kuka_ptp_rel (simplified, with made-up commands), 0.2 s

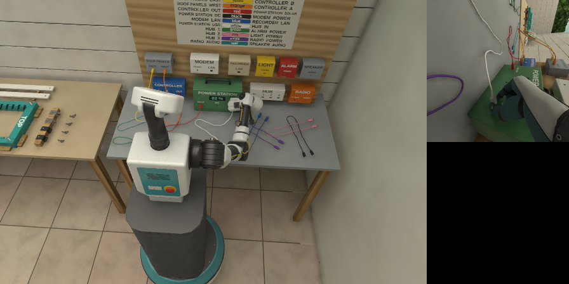R joints 35 21 74 60 -77 -118, 631 -285 890, 71 1 -70, -11 99 -10, 0, tips 24 40 123, 15 64 127, 6 45 63, -10 43 56, -22 42 51. Torso joints 373. Base. Camera -605 -218 2168, 60 3 -80, 6 -100 1

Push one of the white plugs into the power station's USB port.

PTP_REL {A1 0.31, A2 0.04, A3 -0.55, A4 0.29, A5 -0.19, A6 -0.48}
GRIP(0.0)
SET_thumb({thumb_x 2.1, thumb_y 7.2, thumb_z -4.2})
SET_index({index_x 1.8, index_y -8.0, index_z -4.2})
